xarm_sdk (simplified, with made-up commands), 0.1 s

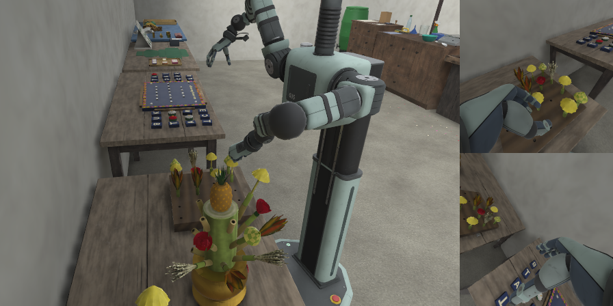R 182 -547 1158, 0 0 -100, 100 0 0, 81, tips 13 -10 103, 18 89 104, 3 90 105, -11 90 102. L 293 -103 918, -38 -49 -78, -91 36 22, 17, tips 13 -19 104, 13 -60 105, 6 -36 62, -8 -34 56. Base. Camera 803 849 1513, -39 -79 -47, -90 43 3
right.set_servo_cartesian([181.9, -547.0, 1158.3, -179.9, -0.1, 90.0])
right.set_gripper_position(850)
right.move_thumb(12.5, -10.3, 103.3)
right.move_index(17.8, 89.0, 104.3)
right.move_middle(3.3, 89.6, 105.3)
right.move_ring(-10.6, 89.9, 102.2)
left.set_servo_cartesian([292.6, -103.4, 918.2, 164.6, -35.9, -102.7])
left.set_gripper_position(177)
left.move_thumb(12.8, -18.7, 104.0)
left.move_index(12.9, -59.6, 104.8)
left.move_middle(5.6, -36.5, 62.4)
left.move_ring(-8.2, -33.7, 55.6)
base.move(0.0, 0.0, 0.0)

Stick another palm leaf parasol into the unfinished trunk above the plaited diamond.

right.set_servo_cartesian([181.9, -546.9, 1158.2, -179.9, -0.1, 90.0])
left.set_servo_cartesian([286.4, -134.2, 864.8, 170.6, -38.8, -105.4])
left.move_thumb(13.0, -18.4, 104.0)
left.move_index(13.3, -59.6, 105.4)
left.move_middle(5.6, -36.9, 61.7)
left.move_ring(-8.2, -33.7, 55.7)
